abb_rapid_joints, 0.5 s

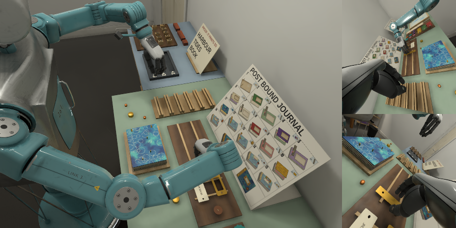R joints 68 30 -44 55 88 -87 -77, 584 -232 47, 0 0 -100, 0 100 0, 32, tips 15 23 125, 21 70 126, 4 70 125. L joints 87 45 -65 112 82 -72 9, 493 111 209, 0 0 -100, -56 83 0, 5, tips 15 -37 124, 21 -57 126, 4 -57 125. Torso joints 259. Base. Camera 368 -622 781, 17 65 -74, 97 -25 1
T_ROB_R: MoveAbsJ [68.3,30.1,-44.4,55.4,88.0,-87.1,-76.8], vmax, fine, tool0;
T_ROB_R: g_MoveTo 32.1;
T_ROB_R: Set_thumb [14.7,23.3,124.7];
T_ROB_R: Set_index [21.0,70.4,125.6];
T_ROB_R: Set_middle [3.9,70.3,125.5];
T_ROB_L: MoveAbsJ [87.0,44.7,-65.0,112.2,81.8,-71.6,9.5], vmax, fine, tool0;
T_ROB_L: g_MoveTo 4.7;
T_ROB_L: Set_thumb [15.1,-36.9,124.1];
T_ROB_L: Set_index [21.4,-56.7,125.7];
T_ROB_L: Set_middle [4.3,-56.6,125.2];
Set_torso [258.5];
Set_base [0.0,0.0,0.0];

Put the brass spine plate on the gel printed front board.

T_ROB_R: MoveAbsJ [66.7,28.2,-44.7,52.3,87.0,-84.7,-79.4], vmax, fine, tool0;
T_ROB_R: g_MoveTo 31.3;
T_ROB_R: Set_thumb [14.9,25.2,124.7];
T_ROB_R: Set_index [21.0,68.9,125.5];
T_ROB_R: Set_middle [3.9,68.8,125.4];
T_ROB_L: g_MoveTo 4.3;
T_ROB_L: Set_thumb [15.3,-37.0,124.4];
T_ROB_L: Set_index [21.3,-56.6,125.2];
T_ROB_L: Set_middle [4.3,-56.7,125.0];
Set_base [0.0,0.1,0.0];
